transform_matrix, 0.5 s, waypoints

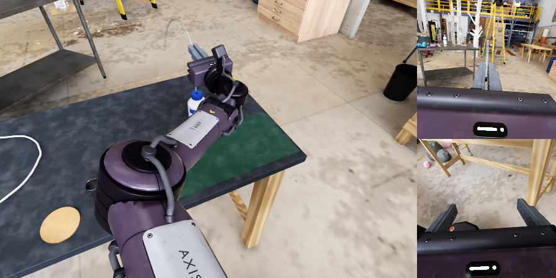R 455 -80 21, -9 90 -43, 98 0 -20, 110. L 737 600 272, 65 75 14, 75 -66 1, 4. Camera 154 328 593, 63 25 -73, 36 -93 -1
right matrix: 0.183 0.979 -0.086 0.455 0.436 -0.002 0.900 -0.080 0.881 -0.202 -0.427 0.021; gripper: 0.110
left matrix: -0.097 0.754 0.650 0.737 -0.103 -0.657 0.747 0.600 0.990 0.006 0.142 0.272; gripper: 0.004

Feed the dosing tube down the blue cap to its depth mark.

right matrix: 0.184 0.979 -0.086 0.455 0.437 -0.003 0.900 -0.080 0.881 -0.204 -0.428 0.021
left matrix: -0.097 0.754 0.650 0.741 -0.104 -0.657 0.747 0.597 0.990 0.005 0.142 0.255; gripper: 0.000
